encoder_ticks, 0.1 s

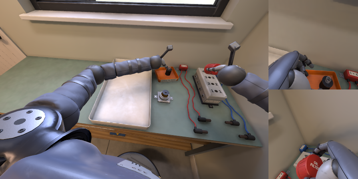R joints 80 40 -84 101 23 -78 146, 696 -172 223, 69 38 -61, 48 -88 0, 50, tips 14 13 124, 23 78 125, 6 79 126, -10 43 56, -22 42 51. L joints 66 26 -73 80 18 -60 126, 748 103 129, 53 -50 -68, -68 -73 0, 38, tips 15 -10 124, 15 -83 125, 7 -44 74, -10 -40 66, -21 -40 59. Torso joints 711. Base. Head 26 51. Camera 119 33 577, 56 28 -78, 44 -90 0
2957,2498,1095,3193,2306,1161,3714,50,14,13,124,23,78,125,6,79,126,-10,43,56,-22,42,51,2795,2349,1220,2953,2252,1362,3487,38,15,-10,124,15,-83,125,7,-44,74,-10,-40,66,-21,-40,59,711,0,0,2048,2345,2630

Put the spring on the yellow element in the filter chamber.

2957,2498,1096,3195,2306,1161,3714,35,18,47,116,22,61,122,6,61,121,-10,43,55,-22,42,50,2795,2323,1220,2898,2245,1395,3476,38,15,-10,124,15,-83,125,7,-44,74,-10,-41,66,-21,-40,59,711,0,0,2048,2345,2630
